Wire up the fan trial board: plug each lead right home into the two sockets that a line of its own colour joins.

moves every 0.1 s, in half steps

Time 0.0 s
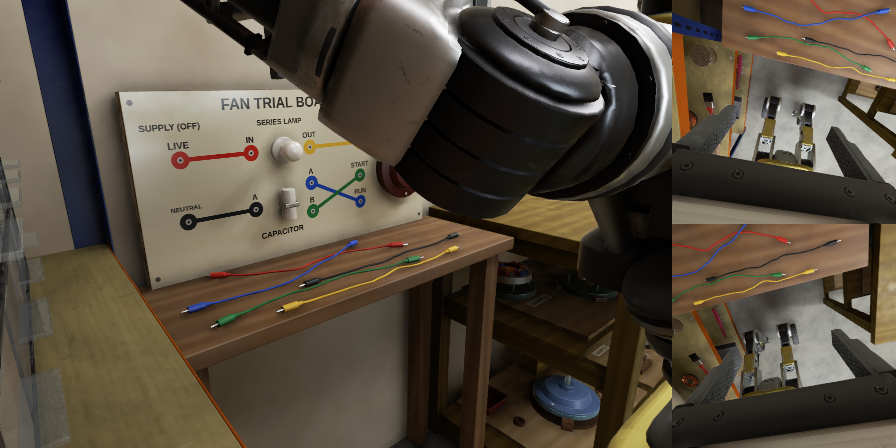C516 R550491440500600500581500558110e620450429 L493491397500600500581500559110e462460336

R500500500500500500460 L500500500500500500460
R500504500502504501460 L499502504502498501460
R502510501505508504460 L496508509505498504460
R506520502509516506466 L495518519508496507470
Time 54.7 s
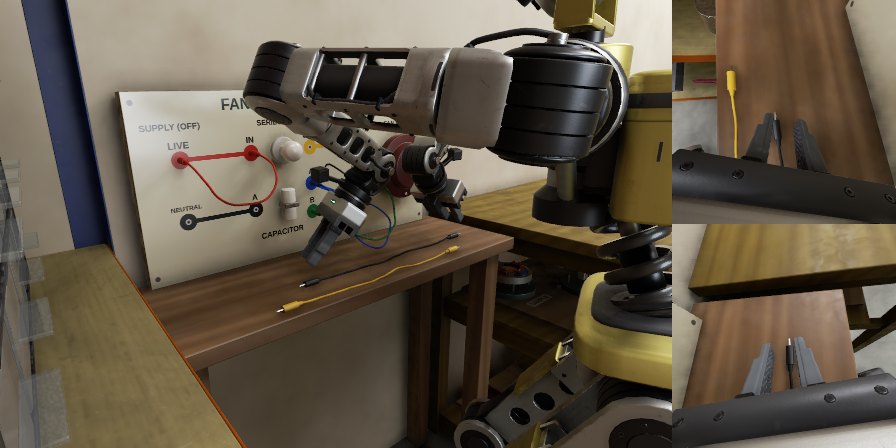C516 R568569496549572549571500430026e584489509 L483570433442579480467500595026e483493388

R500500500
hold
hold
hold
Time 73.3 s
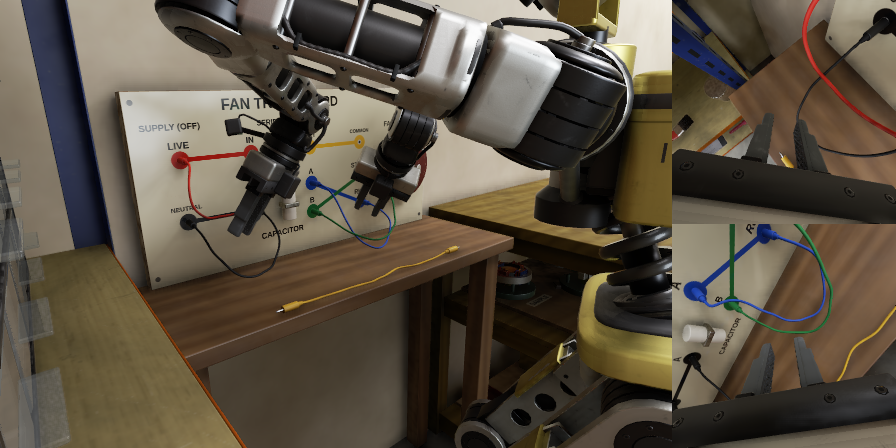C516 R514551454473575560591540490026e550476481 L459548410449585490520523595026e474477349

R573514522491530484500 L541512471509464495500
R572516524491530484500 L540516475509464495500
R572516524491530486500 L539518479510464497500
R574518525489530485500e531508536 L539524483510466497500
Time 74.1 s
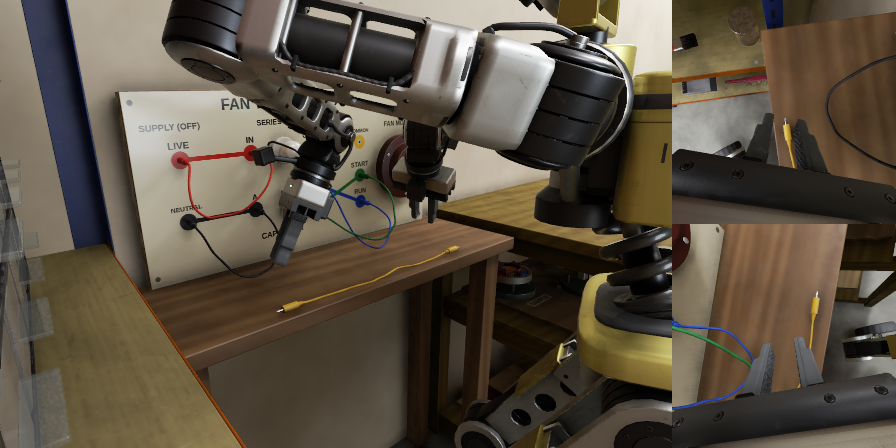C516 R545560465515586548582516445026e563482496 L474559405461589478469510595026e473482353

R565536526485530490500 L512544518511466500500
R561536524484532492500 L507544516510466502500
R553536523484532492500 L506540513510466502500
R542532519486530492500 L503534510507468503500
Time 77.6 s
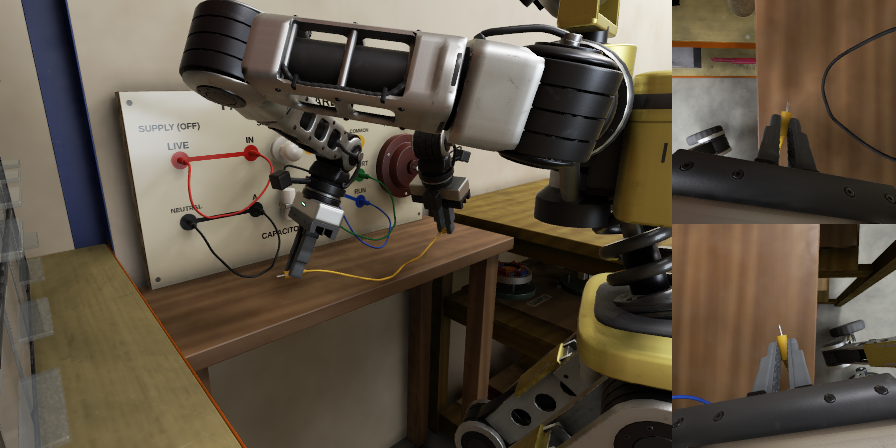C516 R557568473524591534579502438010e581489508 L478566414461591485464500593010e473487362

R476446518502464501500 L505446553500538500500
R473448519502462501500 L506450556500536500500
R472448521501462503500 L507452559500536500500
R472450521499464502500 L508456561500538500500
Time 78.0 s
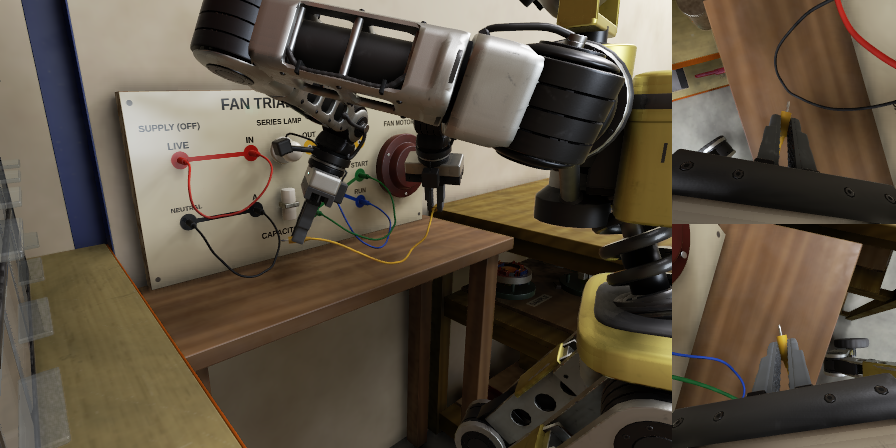C516 R551556477513591540593503462010e586482508 L480555426459591496491501600010e475482365

R472450523499464502500e533472498 L508458561502538501500
R472450523502464501500 L511458560502538501500
R470450522501462503500 L514458562500538500500
R469452524501462503500 L516460562500536500500
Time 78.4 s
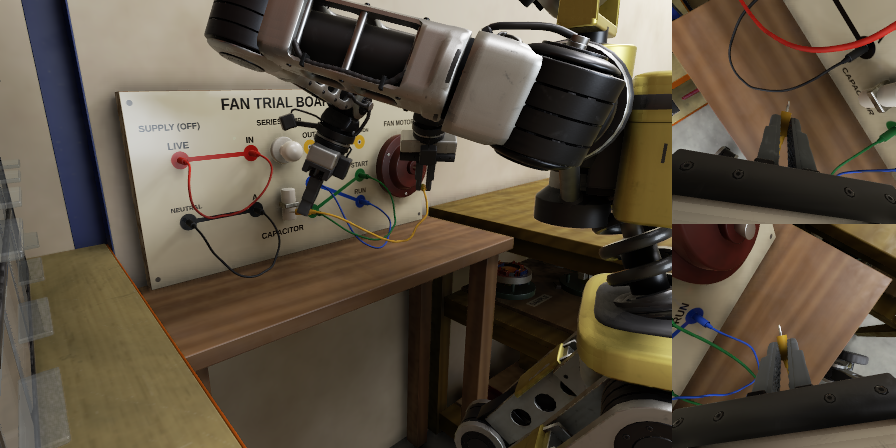C516 R545545482500591542599505489010e594477508 L483546439459591508520500598010e478478370

R469454524501462503500 L518462563500536500500
R469454524499464502500 L521462562502538501500
R468454526499464502500 L522462560502538501500
R468454526499462502500 L522460558500538500500
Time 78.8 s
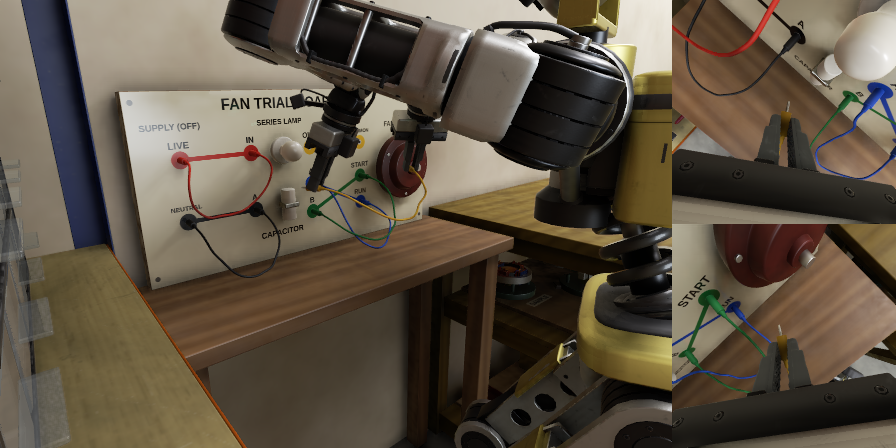C516 R539535488488591540599506516010e602476508 L487538452463591519545500589010e481476375

R466454525501462503500 L520458557500538500500
R466456527501462503500 L517454556501538498500
R467458530499462502500e527496498 L510452556503536499500
R469464529499462502500e526502499 L501454548502536501500
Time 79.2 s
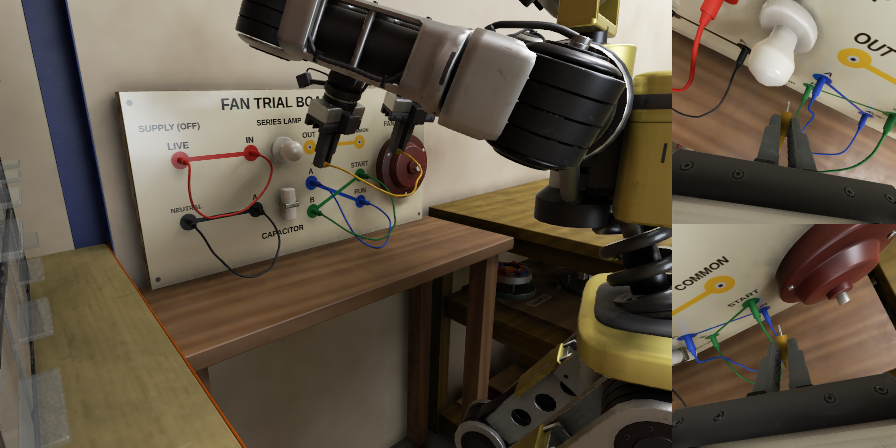C516 R532526494476591535590508542010e608476508 L490528464470591529568499573010e484475380

R473470526499464502500 L494458538500536500500
R480482518499472502500 L492470527500530500500
R487492512499482502500 L492482516500520500500
R495498507502490501500 L495492507500510500500
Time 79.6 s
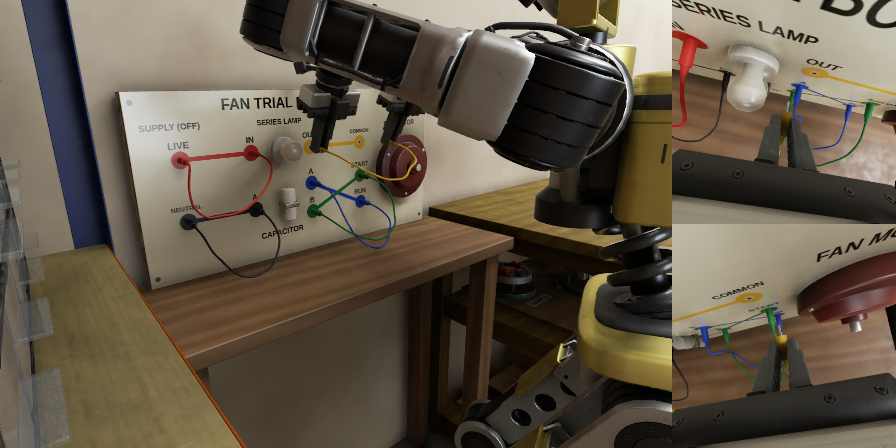C516 R528523497469590529581509558010e611478509 L489522469476591534581499559010e485475381

hold
R500500500500500500500
hold
R496500499 L502500501
R486498497 L505502509501500503500
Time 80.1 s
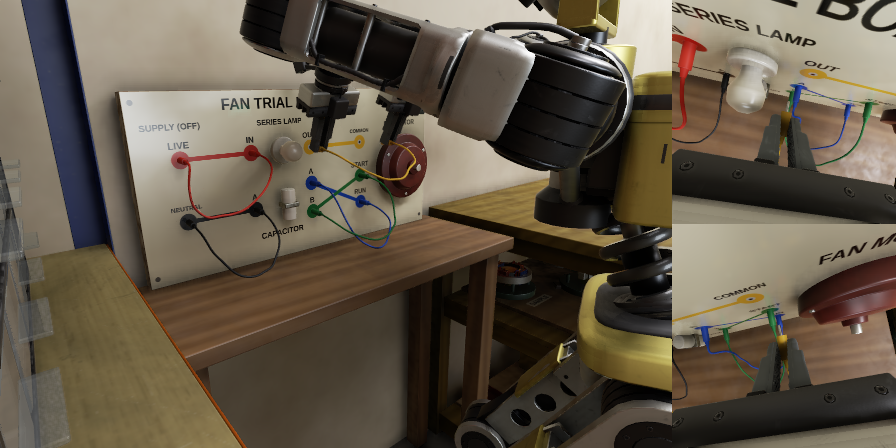C516 R527523497469590529581509559010e611478509 L489522470476591534581499559010e485475381

R474498494 L509502521
R468498494 L511502528
R467500496 L508504529
R473500502 L501502524502500501500
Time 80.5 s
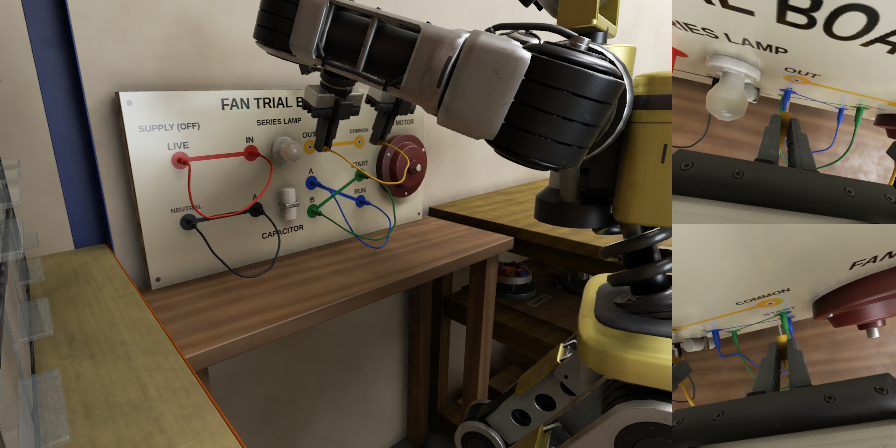C516 R521523496469590529581509559010e605476508 L491523475475591534581500559010e487476386

R479500509 L494502521
R484498513 L491500518
R488500515 L490500515
R490500515 L490500515
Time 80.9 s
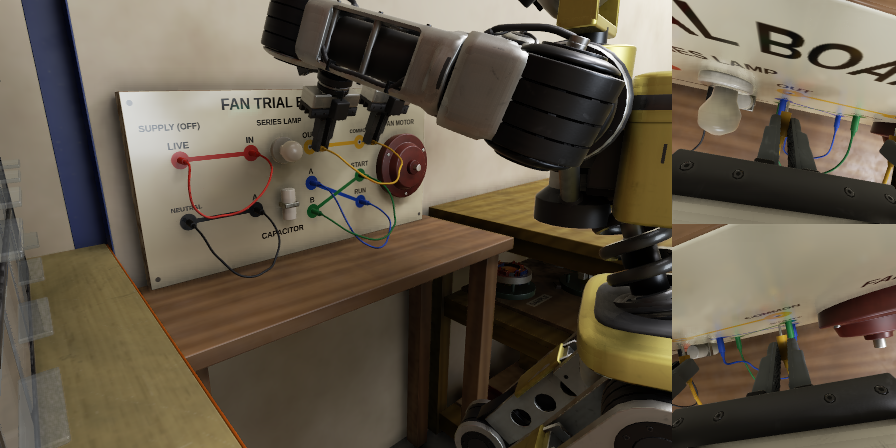C516 R518522499469590529581509559010e602476508 L489523479475590535581500559010e489477389

R489500517 L487500516
R486500518 L486500518
R486500518 L486500518
R490498515 L490500513
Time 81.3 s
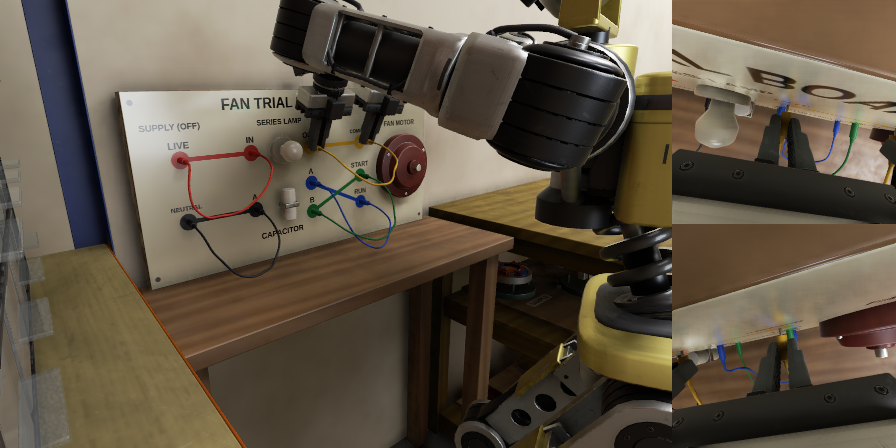C516 R515522502469591529581509558010e601476508 L487523482475591534581500559010e491478392

L491500512
hold
hold
R491500512 L490500513
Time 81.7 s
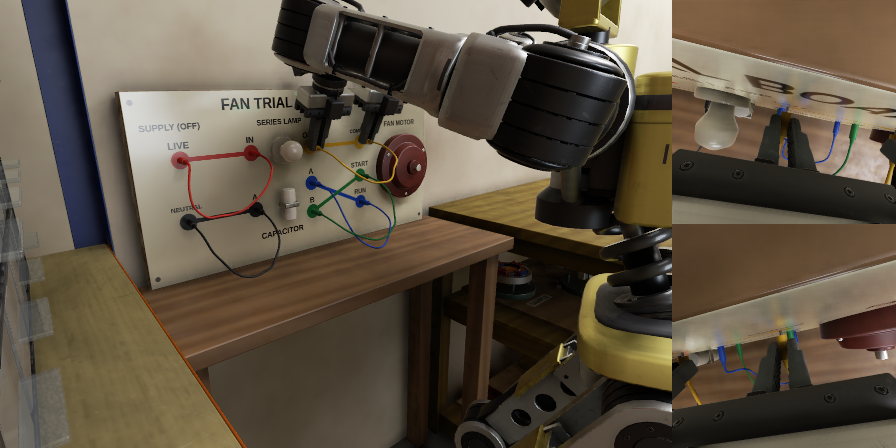C516 R515522503469591529581509559010e601476508 L487523482475591534581500559010e491478392

R487500516 L483500521503500503500
R484502519 L478502530505500504500
R482502523505502504500e496494499 L473502537509500506500
R480502524508502507500 L473504535512500507500
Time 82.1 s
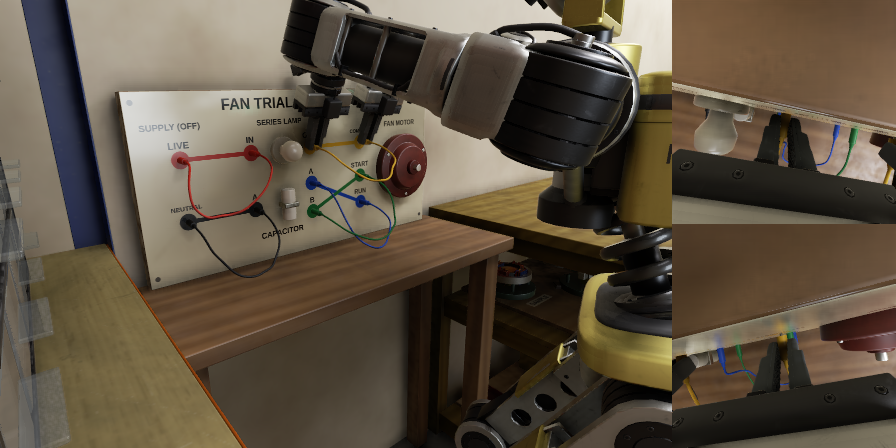C516 R514523504470591529581508558010e600476508 L485522484475591533581501559011e494479395

R480502524 L474506533514500508500
R484500519501500503500 L478506528506500502500
R484498519494500500500 L478504528499500497500
R484498519497500501500 L478506528502500501500
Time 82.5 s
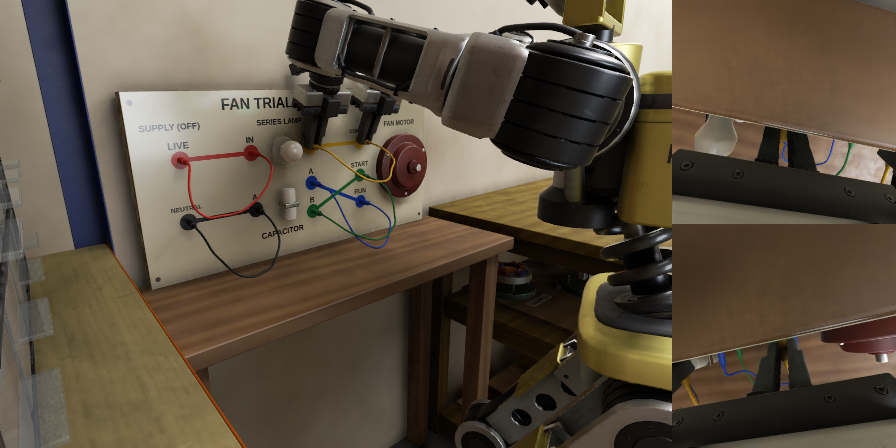C516 R514523504472592526581508558010e599476508 L485522484476592531581501559010e495480396

R485498518506500507500 L479506526510500506500
R492498510 L489506513511500504500
R497498501 L500506500507500503500
R500498500 L501506496504500501500
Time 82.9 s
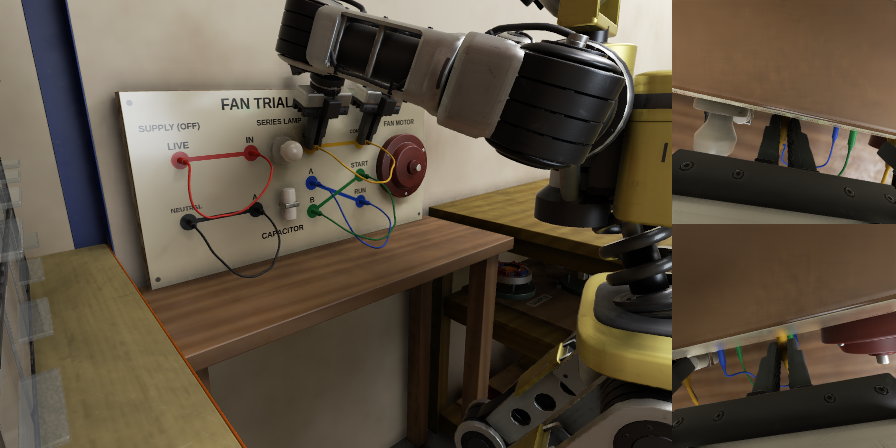C516 R514523504470591529581508559010e600476508 L485522484474590535581501559010e492479394

hold
hold
R499498502500500500510 L501504498498500499510
hold
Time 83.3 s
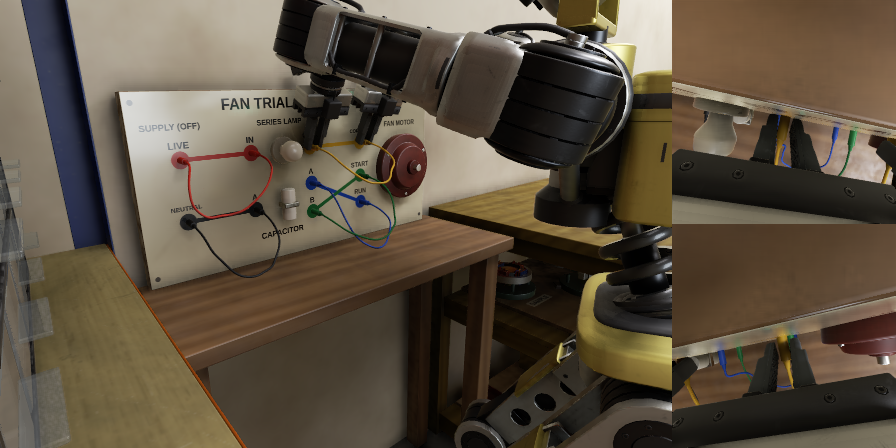C516 R514523504469591529581509559020e600476508 L485523484474590535581500559020e492478393

hold
hold
R501500496 L503502497
R508502486 L512502485
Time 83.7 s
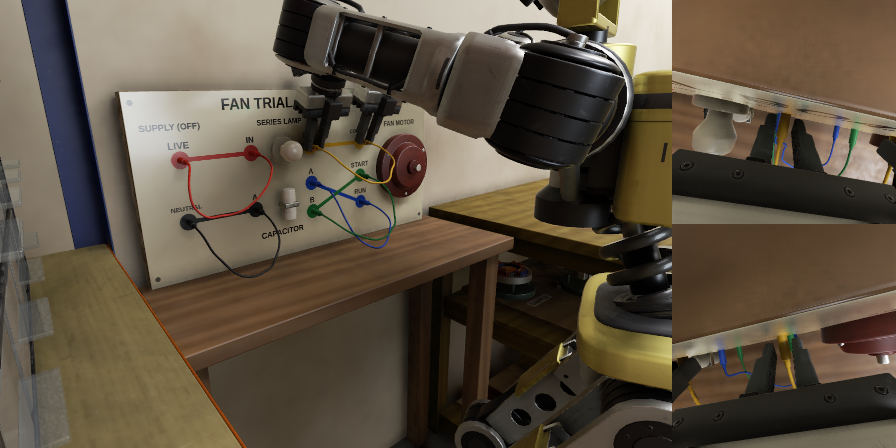C516 R514523503469591529581509559020e600476508 L486523483474590534581501559020e492479393

R517504474 L519504473
R523506468 L522504466e484484470
R522506470 L521504468
R515504482 L514502480
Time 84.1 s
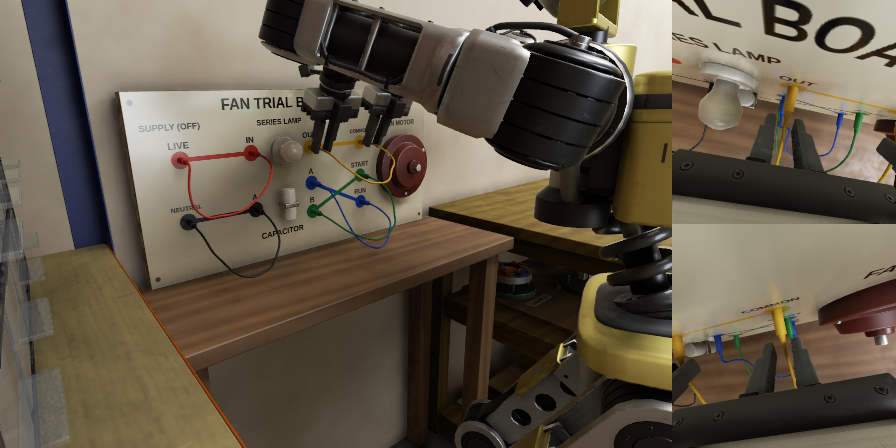C516 R519524497469590529581509559020e602476508 L490524476474590535581501559020e489476388

hold
hold
R497500501500500500488 L499500502500500500488
R498500499
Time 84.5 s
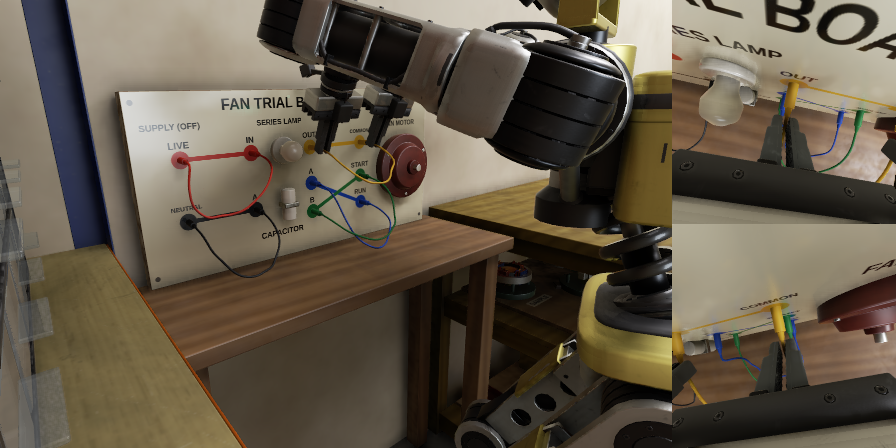C516 R519524497469590529581509559006e603476508 L490524476474590534581501559007e488476387

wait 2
R499500502
R494500509 L494500509
R489500517 L489500517
R486500520 L486500520502500501500
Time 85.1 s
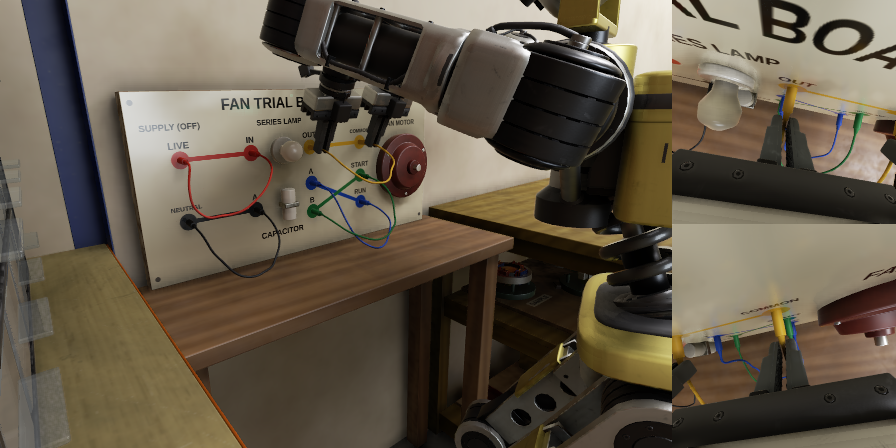C516 R518524498469591529581509559007e602476508 L490524478474590534581501559007e489476388

R482498523503502503493 L483498521504500501495
R478498528505502504500e494494498 L476498527505500504500
R473496535506502507500 L472496534507500505500
R473496537 L471496536
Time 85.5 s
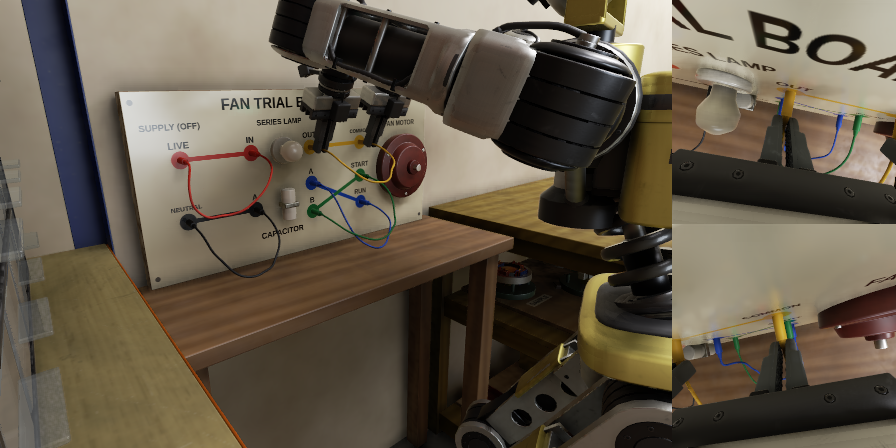C516 R518524499470591529581508559006e601476508 L489524478474591534581501559006e491477390

R476494534 L472496532
R486498518504502506500 L485498518507500503500
R496500505500502504500 L494502504506500502500
R499502502 L496502500
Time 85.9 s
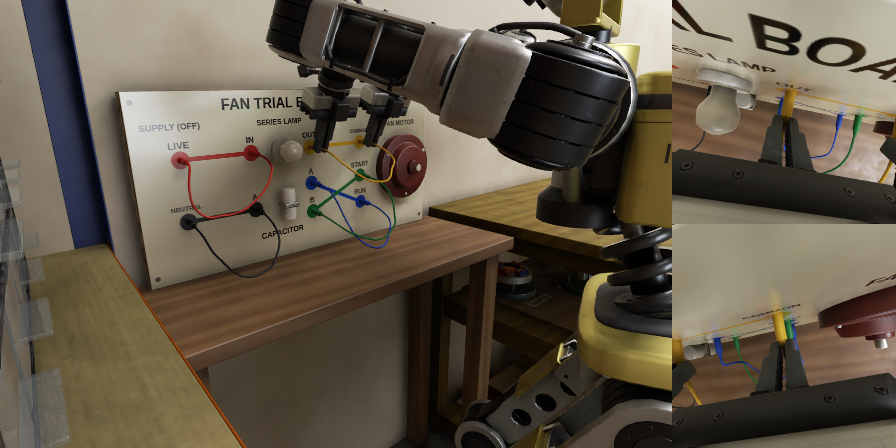C516 R518524499470591529581508558006e602476508 L489524478475591534581501559006e490477389

hold
R498500506502500501500 L495500502502498501500
hold
hold
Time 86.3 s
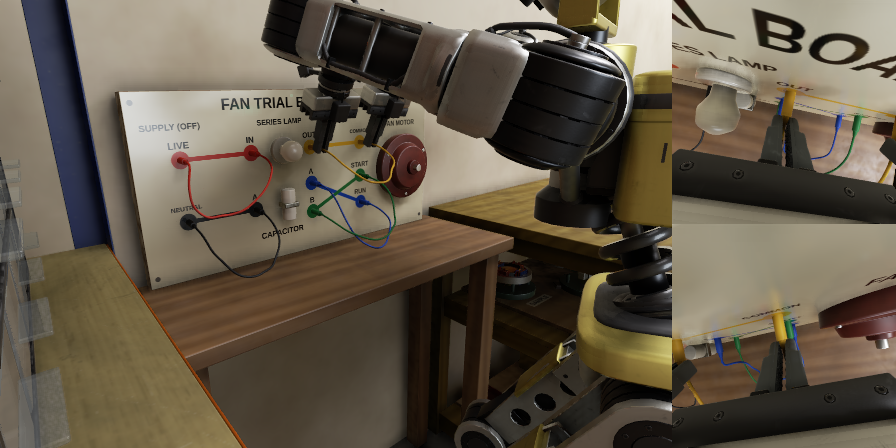C516 R518524499469591529581509559006e602476508 L489524478474590535581500559006e489477389

R499500504502500501520 L495500502500500500520
hold
R499502502
R500500500
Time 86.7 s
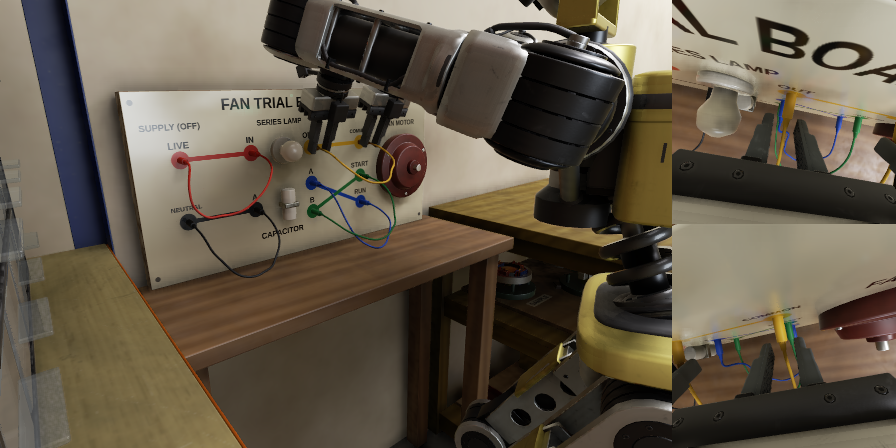C516 R517524499469590529581509559026e602476508 L489524479475590535581500559026e489477389

R501498498 L503498499
R506492491 L507494492
R516486481 L514486480
R527476470 L524476466
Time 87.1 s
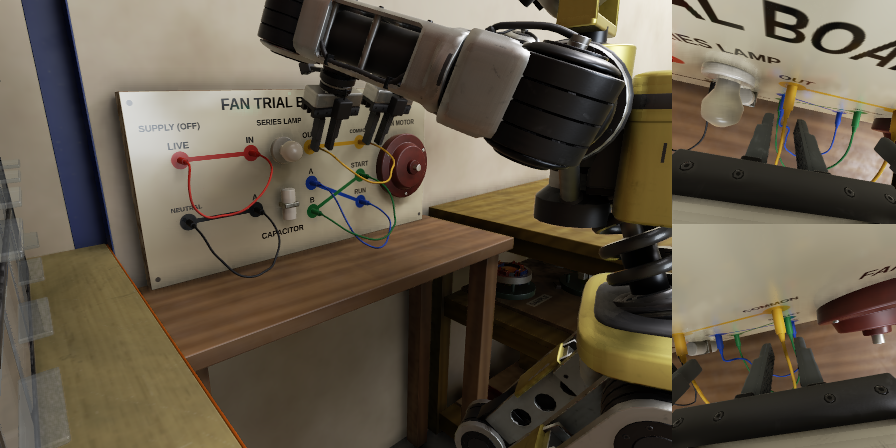C516 R520522497469590530581509559026e603475508 L491522476474590535581500559026e489475387

R530472462 L529472460
R528474466 L525474465
R524476473 L519476469
R535466471499502497500e518480492 L519466458
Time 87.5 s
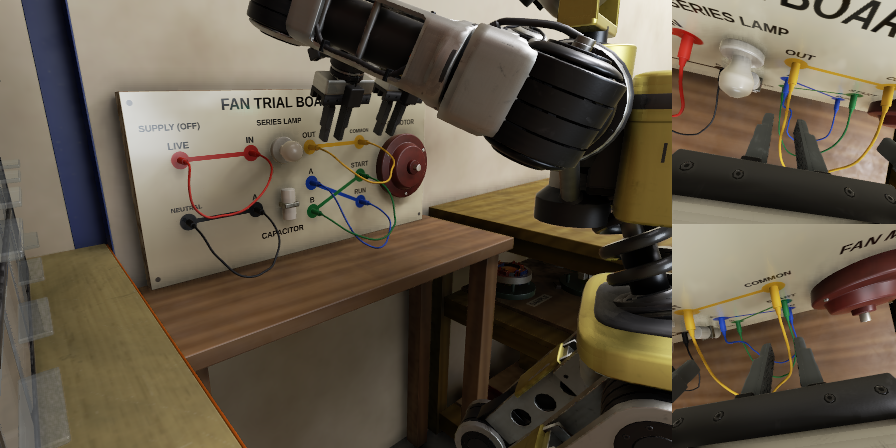C516 R525516490469590530581509559026e606473507 L496516468474590535581500559026e487471381

R553452463501500496500 L520452439
R565444461503500497500 L517444425
R566450468501500496500 L510452425
R549474479501500496500 L504476446
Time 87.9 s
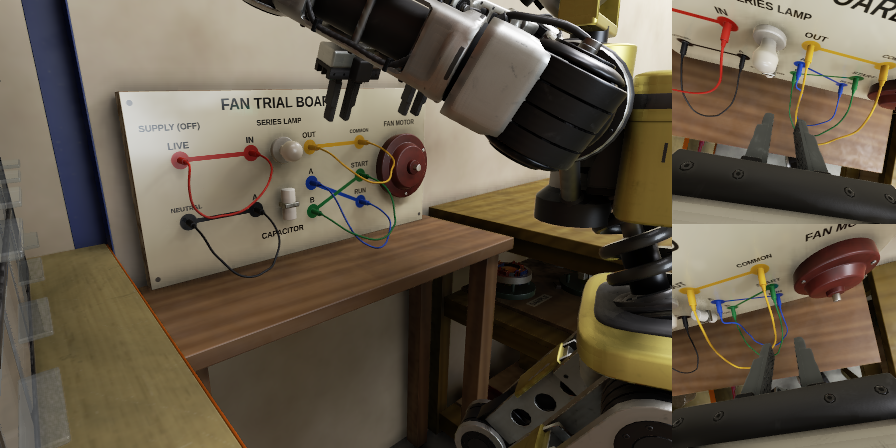C516 R539505482471590531581506559026e612469505 L499506453474590535581500559026e484465369

R530500490501500496500 L502500468
R512508498 L501508487
hold
hold
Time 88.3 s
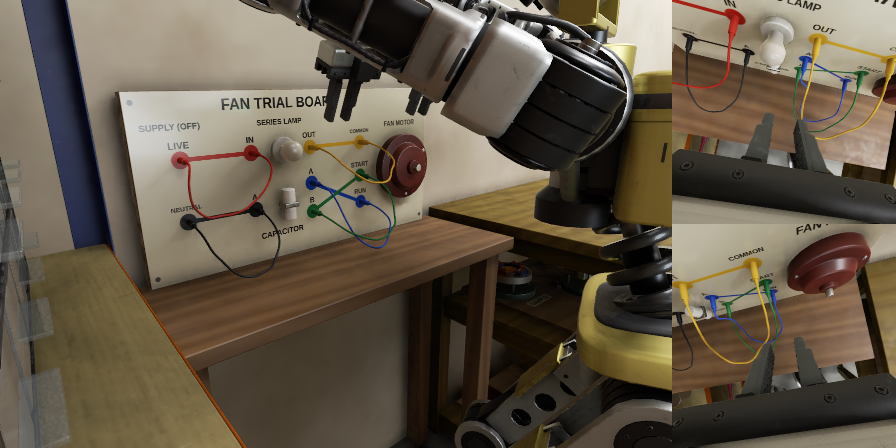C516 R541506481472591532581505559026e614470505 L499507450474590535581500559026e483465366

L500500500
R500500500
hold
hold
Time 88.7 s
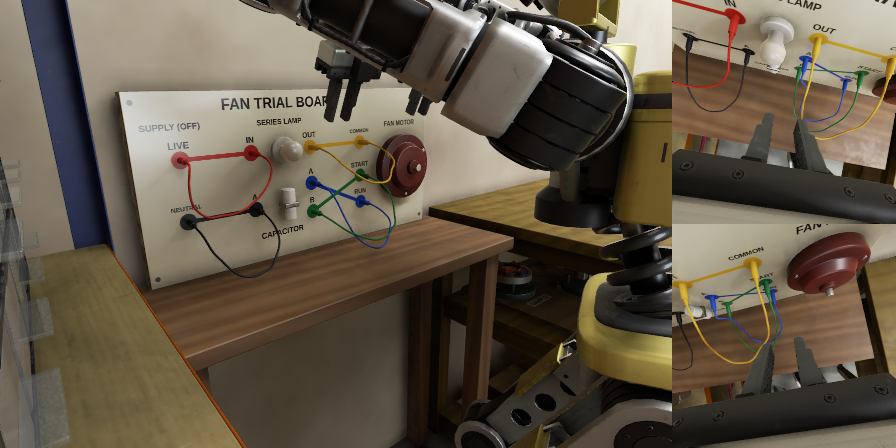C516 R541506481472591531581505559026e614470505 L499507450474590535581500559026e483465366

hold
hold
hold
hold
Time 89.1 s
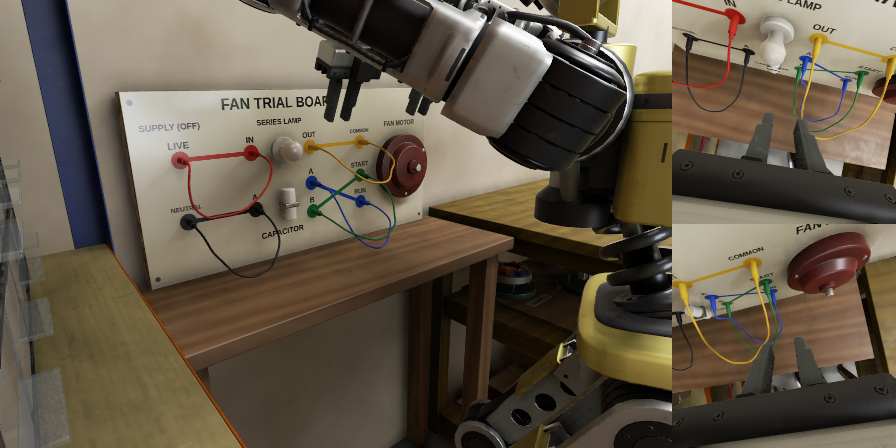C516 R541506481472591531581505559026e614470505 L499507450474590535581500559026e483465366

done
